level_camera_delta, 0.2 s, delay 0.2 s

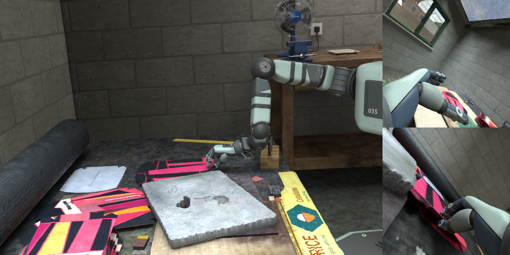R 42 566 1537, -54 83 10, -82 -55 16, 2, tips 13 32 105, 20 46 106, 5 46 106, -8 34 55. L 549 290 758, -98 0 19, 19 13 97, 81, tips 13 10 103, 18 -89 104, 3 -89 105, -11 -90 102. Camera 596, -2 26 97, 100 6 0

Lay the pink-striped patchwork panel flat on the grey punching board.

R502500499500500500498t500507499i500493498m500495499r500500500 L500500500
